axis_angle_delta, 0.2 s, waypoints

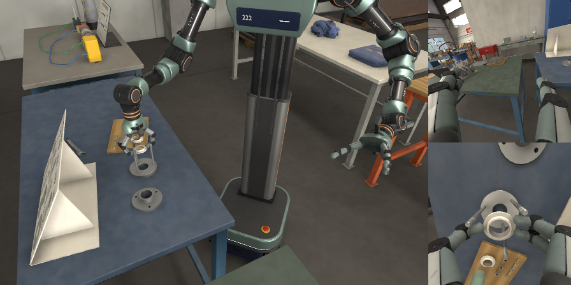R 501 -362 96, 4 6 -100, 83 -56 0, 45, tips 0 -33 131, 12 29 131, -12 30 131. L 468 381 247, 91 -40 -7, -41 -87 -28, 126, tips 0 75 145, 12 -74 147, -12 -74 147. Base. Camera 1235 228 808, -75 -29 -60, -36 93 0

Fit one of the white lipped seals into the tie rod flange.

right position: 0.1 0.0 -3.3; rotation: 0.33 -0.86 0.38 0.2; gripper: 3.1; thumb: 0.0 0.3 -0.1; index: 0.0 -0.1 -0.1; middle: 0.0 -0.3 -0.1
left position: 0.0 0.0 0.0
base: 0.0 0.1 0.1
